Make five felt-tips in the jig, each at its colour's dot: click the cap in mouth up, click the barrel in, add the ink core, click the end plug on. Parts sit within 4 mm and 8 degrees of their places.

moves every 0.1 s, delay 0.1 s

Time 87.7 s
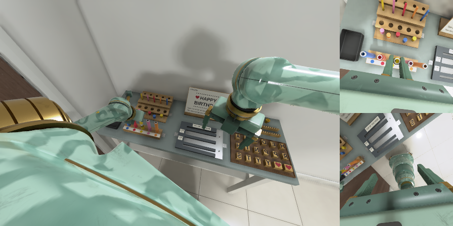C553 R546592294501600500581499441110e605528251 L465638348513586549597500474017e401590276

L500516500
L500517500
L500517500e505506494
L500516500
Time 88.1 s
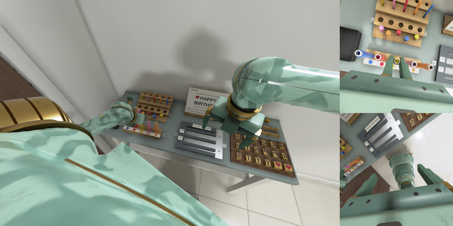C553 R546592294501600500581500441110e605528252 L465644348513586549597501474017e402591276

L500511500
hold
hold
L500505500499500500510
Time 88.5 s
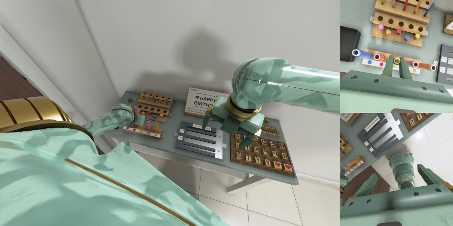C553 R546593294501600500581500441110e605528252 L465646348513586550597501474017e403593275

L500501500499500500514
L500500500
L500496500
L500490499
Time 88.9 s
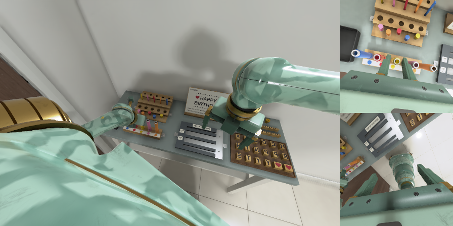C553 R546592294501600500581499441110e605528251 L465646348513586549597500474031e403592274

L500483500
L499475502
L499471506500500500491e496493510
L498480517497500500500e500494519
